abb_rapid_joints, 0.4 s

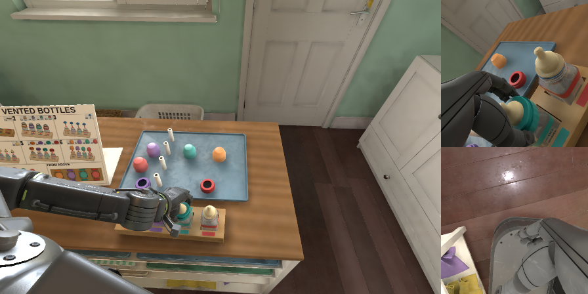R joints 0 27 -72 35 -27 11 -128, 181 -242 505, 47 69 -56, -40 -40 -83, 81, tips 13 -10 103, 18 89 104, 3 90 105, -11 90 102, -24 88 86. L joints 37 75 -87 134 3 -57 84, 348 245 867, 0 0 -100, -100 7 0, 47, tips 13 -10 105, 20 -69 105, 5 -70 105, -8 -33 51, -18 -33 46. Torso joints 800. Base. Head 22 48. Camera 124 30 1469, 62 25 -74, 38 -93 0
T_ROB_R: MoveAbsJ [0.4,26.6,-72.2,34.8,-27.3,11.4,-128.2], vmax, fine, tool0;
T_ROB_R: g_MoveTo 80.6;
T_ROB_R: Set_thumb [12.6,-10.4,103.3];
T_ROB_R: Set_index [17.7,89.0,104.3];
T_ROB_R: Set_middle [3.3,89.6,105.3];
T_ROB_R: Set_ring [-10.5,89.9,102.2];
T_ROB_R: Set_little [-23.7,87.9,85.7];
T_ROB_L: MoveAbsJ [36.9,74.9,-86.8,134.0,3.3,-56.7,84.1], vmax, fine, tool0;
T_ROB_L: g_MoveTo 46.7;
T_ROB_L: Set_thumb [13.0,-9.9,104.5];
T_ROB_L: Set_index [20.1,-68.9,105.3];
T_ROB_L: Set_middle [4.6,-69.5,105.1];
T_ROB_L: Set_ring [-8.3,-33.2,51.3];
T_ROB_L: Set_little [-17.9,-33.1,45.6];
Set_torso [800.2];
Set_base [0.0,0.0,0.0];
Set_head [22.1,48.0];

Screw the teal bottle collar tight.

T_ROB_R: MoveAbsJ [0.5,26.8,-72.5,35.2,-27.3,11.1,-128.0], vmax, fine, tool0;
T_ROB_R: Set_thumb [12.5,-10.3,103.3];
T_ROB_R: Set_index [17.8,89.0,104.3];
T_ROB_L: MoveAbsJ [54.1,79.8,-98.7,123.6,50.7,-22.6,9.7], vmax, fine, tool0;
T_ROB_L: g_MoveTo 31.8;
T_ROB_L: Set_thumb [14.7,-35.3,99.4];
T_ROB_L: Set_index [19.1,-57.0,103.8];
T_ROB_L: Set_middle [4.5,-56.5,102.4];
T_ROB_L: Set_ring [-8.3,-33.2,48.7];
T_ROB_L: Set_little [-17.9,-34.2,43.5];
Set_head [22.2,48.0];
